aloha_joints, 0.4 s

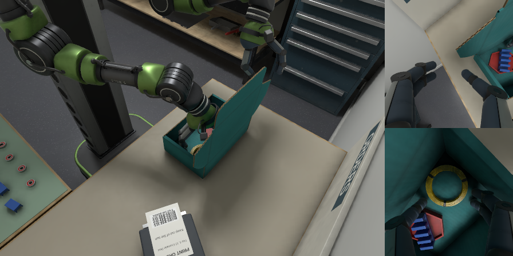R joints -24 8 85 9 -53 154, 552 -19 843, 10 -10 -99, -72 -70 0, 84, tips 0 -52 146, 12 51 147, -12 49 146. L joints 8 10 106 35 -112 47, 592 221 995, 55 -4 -83, -54 -78 -32, 48, tips 0 33 145, 12 -32 147, -12 -32 146. Torso joints 709. Base. Camera 787 -359 1447, -39 48 -78, 76 65 2
[0.148, 0.180, 1.844, 0.613, -1.948, 0.819, 0.38, 0.000, 0.033, 0.145, 0.012, -0.032, 0.147, -0.012, -0.032, 0.146, -0.415, 0.139, 1.483, 0.155, -0.924, 2.683, 0.67, 0.000, -0.052, 0.146, 0.012, 0.051, 0.147, -0.012, 0.049, 0.146, 0.709, 0.000, 0.000, 0.000]

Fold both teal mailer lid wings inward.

[0.148, 0.180, 1.844, 0.613, -1.948, 0.819, 0.38, 0.000, 0.033, 0.145, 0.012, -0.033, 0.147, -0.012, -0.032, 0.146, -0.414, 0.138, 1.578, 0.149, -1.018, 2.694, 0.70, 0.000, -0.053, 0.146, 0.012, 0.052, 0.147, -0.012, 0.051, 0.146, 0.709, 0.000, 0.000, 0.000]
